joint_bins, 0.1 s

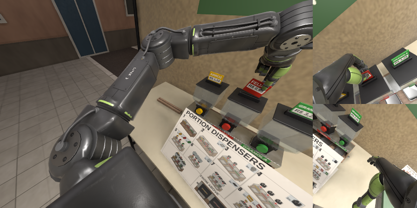R joints 117 88 -82 141 88 -88 53, 330 -299 328, 0 1 -100, 100 1 0, 96, tips 15 -26 115, 21 120 115, 4 120 116, -13 121 113, -28 116 93. L joints 113 20 -88 83 73 -77 65, 586 20 403, 11 -10 -99, -99 4 -12, 0, tips 14 -41 124, 23 -55 125, 5 -54 125, -10 -43 56, -22 -42 51. Torso joints 401. Base. Head 47 43. Camera 79 58 615, 50 53 -68, 73 -68 0

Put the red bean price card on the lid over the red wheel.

128 128 128 128 128 128 128 255 128 128 128 128 128 128 128 128 128 128 128 128 128 128 128 127 128 128 130 127 128 129 0 128 128 128 128 128 128 128 128 128 128 128 128 128 128 128 128 128 128 128 128 128
